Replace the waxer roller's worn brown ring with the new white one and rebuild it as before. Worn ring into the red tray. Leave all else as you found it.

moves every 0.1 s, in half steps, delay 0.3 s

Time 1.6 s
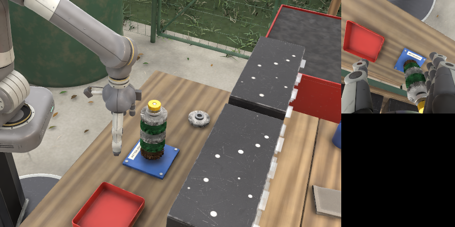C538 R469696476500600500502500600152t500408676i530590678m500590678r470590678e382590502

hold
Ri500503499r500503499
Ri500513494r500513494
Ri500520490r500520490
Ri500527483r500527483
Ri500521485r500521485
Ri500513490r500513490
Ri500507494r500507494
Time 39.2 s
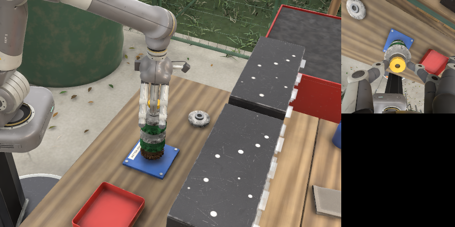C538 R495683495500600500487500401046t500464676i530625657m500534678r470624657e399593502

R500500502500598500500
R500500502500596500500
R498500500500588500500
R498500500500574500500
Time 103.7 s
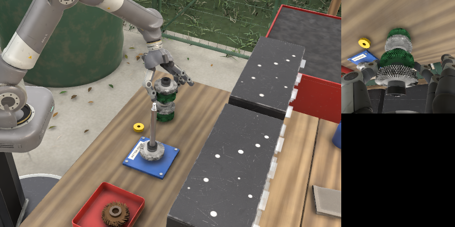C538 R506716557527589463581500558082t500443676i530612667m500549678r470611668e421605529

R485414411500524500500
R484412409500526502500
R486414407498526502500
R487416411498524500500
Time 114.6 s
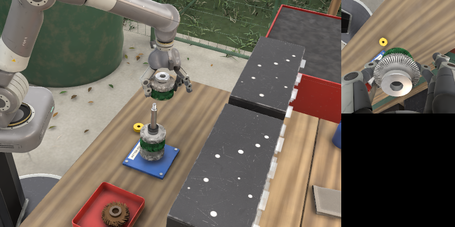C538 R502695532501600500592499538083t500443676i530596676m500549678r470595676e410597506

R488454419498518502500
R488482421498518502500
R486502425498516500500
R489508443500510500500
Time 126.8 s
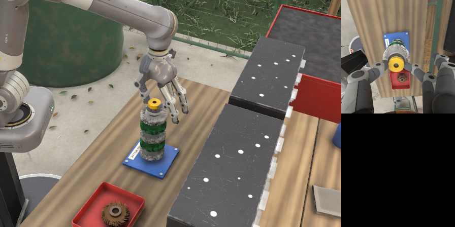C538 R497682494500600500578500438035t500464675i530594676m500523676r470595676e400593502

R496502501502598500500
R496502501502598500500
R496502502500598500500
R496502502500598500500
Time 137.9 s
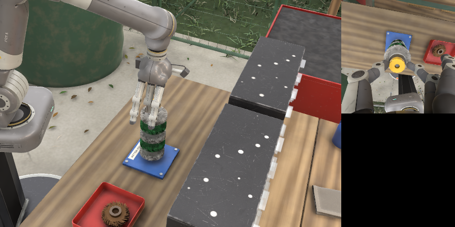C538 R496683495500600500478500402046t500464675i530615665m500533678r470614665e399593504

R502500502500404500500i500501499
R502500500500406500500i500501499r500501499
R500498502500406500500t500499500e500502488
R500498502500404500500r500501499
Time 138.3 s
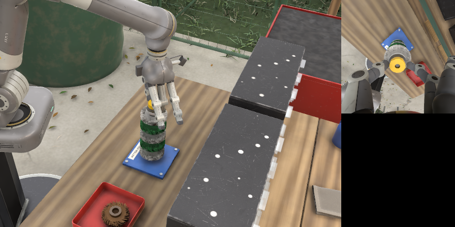C538 R496683495500600500550500413046t500464675i530623658m500533678r470623658e399593503

R500500500500404500500
R500500502500404500500
R500500502500404500500
R500500500500406500500
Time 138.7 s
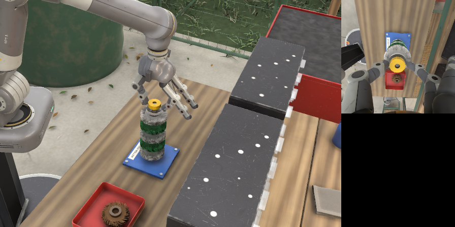C538 R496683495500600500595500469046t500464675i530624657m500533678r470624657e399593501

R498500500500406500500
R498500502498404500500
R498500500498404500500
R500500502500404502500
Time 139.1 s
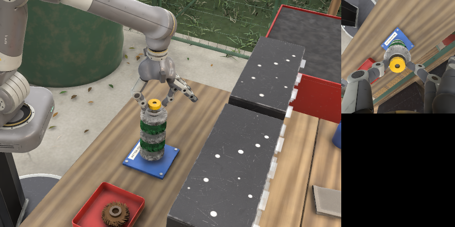C538 R496683496500600500591499541046t500464675i530624657m500533678r470624657e399593500

R500500500500404502500
R498500500500406500500
R496500501500406500500
R498500498500404500500
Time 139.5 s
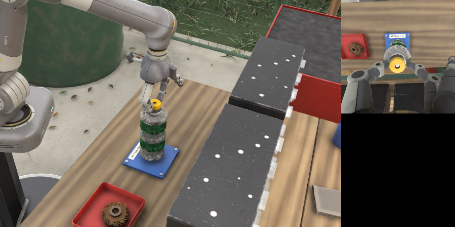C538 R496683496500600500540500592046t500464675i530624657m500533678r470625657e399593500

R500500500500412500500
R500500500500428500500
R500498500500452500500
R500500498500480500500
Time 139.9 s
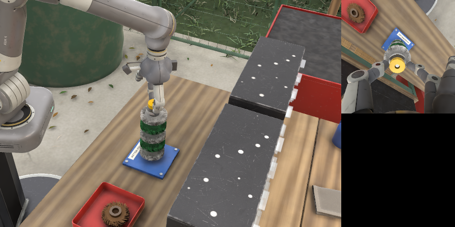C538 R495683496500600500469500595047t500464675i530624657m500533678r470625657e399593499

hold
hold
hold
Rt500504500m500496500
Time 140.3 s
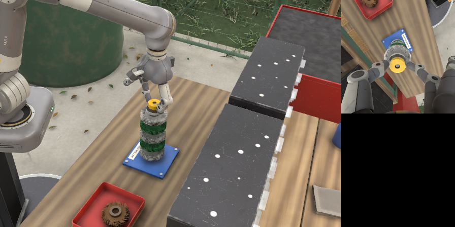C538 R495683496500600500442500582046t500464675i530624657m500533678r470625657e399593498

R500500500500502500500
R500500500500504500500t500504500m500496500
R500500500500506500500t500500501m500496500
R500500502500516500500t500499500m500496500
R500500502500532500500m500496500
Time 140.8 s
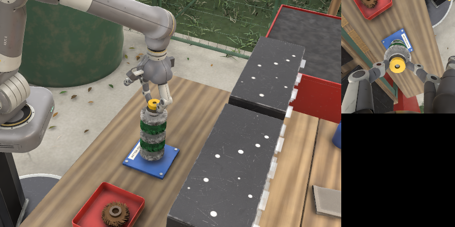C538 R495683496500600500444500583041t500466675i530624657m500530678r470625657e399593498

R500500500500558500500t500506499i500499500m500494499r500499501
R502500500500582500500t500517496i500496503m500480493r500495505
R502498500500594500500t500526491i500493506m500466485r500493506
R502498500500596500500t500527490i500492506m500463482r500493506
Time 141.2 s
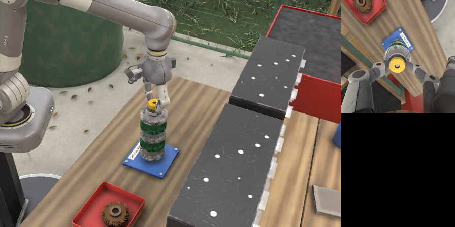C538 R495683496500600500460500592039t500465676i530624657m500527678r470625657e399593499

R502498500500594500500t500527490i500492506m500461482r500492506
R502498500500594500500i500492506r500492506
R502498500500596500500i500492505r500492506
R502498500500596500500i500492505r500492505
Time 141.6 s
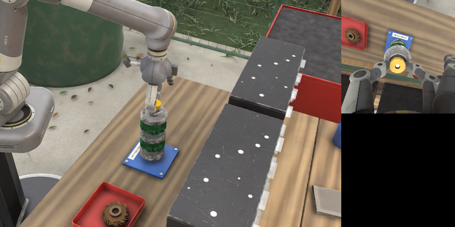C538 R496683496500600500530500595034t500469675i530616664m500526677r470618663e399593499

R502498498500596500500i500492505r500493505
R502498498500596500500i500492505r500494503
R500498498500598500500i500492504r500496502
R500498498500600500500i500493503r500499500
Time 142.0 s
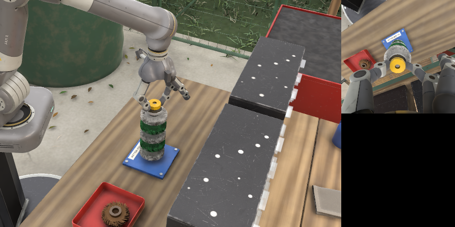C538 R496684496500600500586500551034t500469675i530607670m500526677r470607670e400593500

R500498498500600500500i500495502r500496502
R500498498500598500500
R500498498500596500500
R498498496500594500500i500498501r500497501
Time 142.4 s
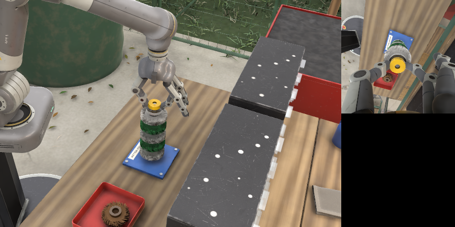C538 R496684496500600500598500478034t500469675i530597675m500526677r470603673e400593501

R498498498500594500500
R498498498500596500500r500497501
R498498498500596500500
R498498498500594500500
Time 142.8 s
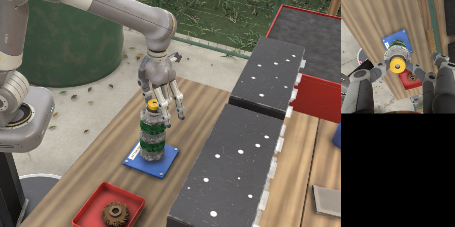C538 R496684495500600500558500418034t500469675i530595676m500526677r470598675e399593502

R498498498500594500500
R496498499500596500500
R496498501500596500500
R496498501502594500500
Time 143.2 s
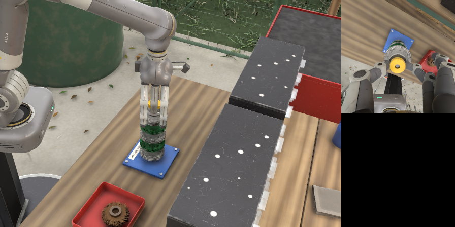C538 R496684495500600500489500401034t500469675i530595676m500526677r470596676e399593503

R496498501502594500500
R498498500500594500500
R498498500500582500500
R498498500500564500500
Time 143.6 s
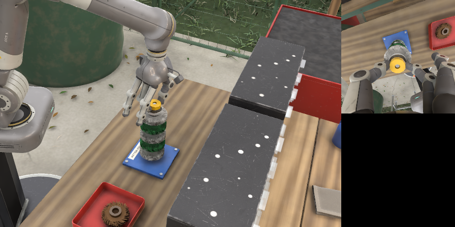C538 R495684495500600500425500434034t500469675i530595676m500526677r470596676e399593504

R498498500500538500500
hold
hold
Rt500523492m500467486r500499501
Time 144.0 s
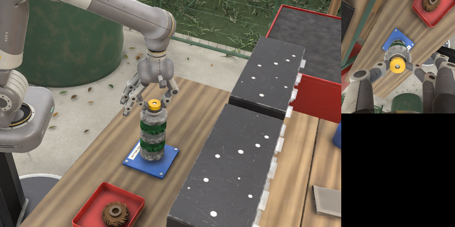C538 R495684495500600500401500484034t500469675i530594676m500526677r470596676e399593505

R498498500502496500500t500510498m500485496r500499500
Rt500499500m500500501r500500499
R498498500500492500500t500498500m500502500r500501500
R498498500500476500500t500498499m500503499r500501500
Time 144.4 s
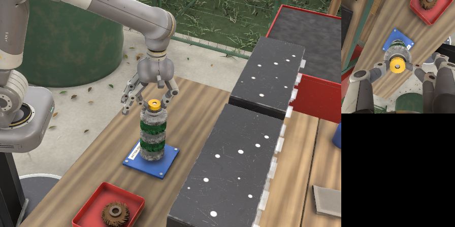C538 R495684495500600500401500486034t500468675i530594676m500526677r470596676e399593505

R500500500500458500500t500498499m500503499
R500500500500434500500t500498500
R502500500500412500500t500498500
R502500498500404500500t500499500
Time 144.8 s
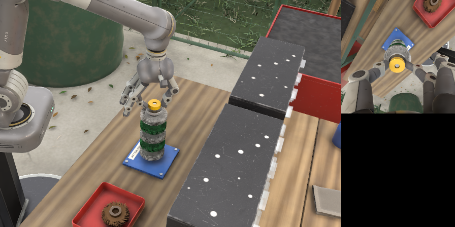C538 R495683495500600500404500473040t500465676i530594676m500529677r470596676e399593505

R502500498500402500500t500501500i500511494m500503500r500511494
R500500500500402500500t500501500i500517491r500517490
R500500500500402500500i500517490r500519489
R502500500500402500500i500515490m500502501r500517488
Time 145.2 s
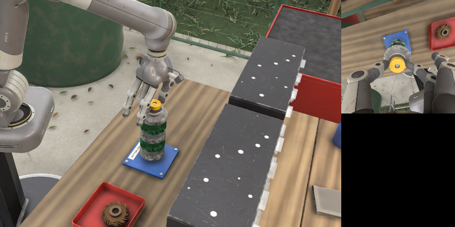C538 R495684495500600500441500419044t500463675i530595676m500531677r470596676e399593504

R502500500500402500500i500513490r500511491
R502500500500402500500i500510493r500505496
R502498500500404500500i500507495r500505496
R502500500500404500500
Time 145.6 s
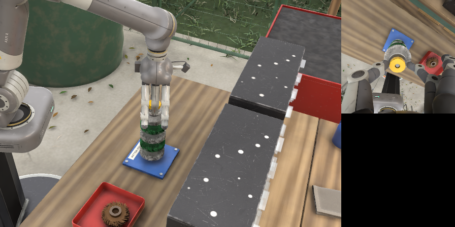C538 R496684495500600500512500401046t500464675i530616664m500534678r470619662e399593503

R500500502500402500500r500504496
R500500502500402500500
R500500502500402500500i500501499
R500500500500404500500
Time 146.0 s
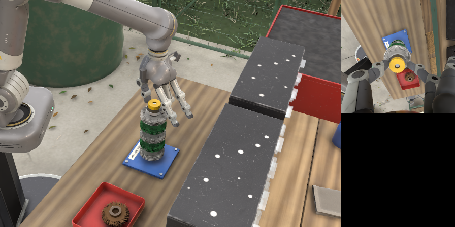C538 R496684495500600500576500436047t500464675i530624658m500535678r470623659e400593503

R498500502500404500500i500502498
R498498502500402500500
R500500502500402500500e500500488
R500500500500404500500
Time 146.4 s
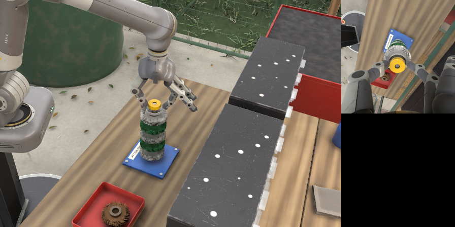C538 R496684496500600500600500505047t500464675i530623659m500535678r470624657e400593502

R498500498500404500500
R498500502500402500500
R498500500500402500500
R500500500500402500500
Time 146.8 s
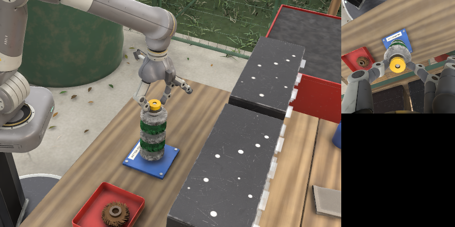C538 R496684496500600500570500572047t500464675i530623659m500535678r470624657e399593500

R498500500498404500500
R498500500498404500500
R498500498500414500500
R500500498500430500500
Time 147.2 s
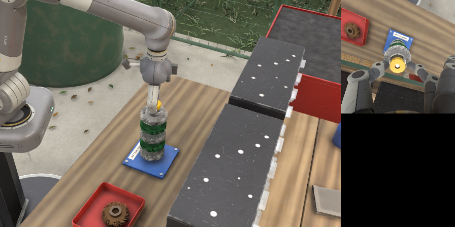C538 R496684496500600500502500600047t500464675i530623659m500535678r470624657e399593499

R500500500500458500500
hold
hold
Rt500502501i500502498m500497500
